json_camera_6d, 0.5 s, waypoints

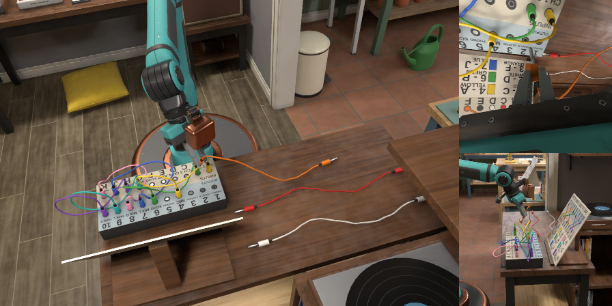R -80 14 1020, 35 83 43, 75 -53 41, 12. Camera 1726, -6 -67 -74
{"arm": {"position": [-0.080, 0.014, 1.020], "rotation": [-0.564, -0.173, 0.807, 0.746, -0.525, 0.409], "gripper": 0.012}}

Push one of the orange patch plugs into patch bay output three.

{"arm": {"position": [-0.114, 0.045, 1.028], "rotation": [-0.162, 0.057, 0.985, 0.948, -0.270, 0.171], "gripper": 0.000}}
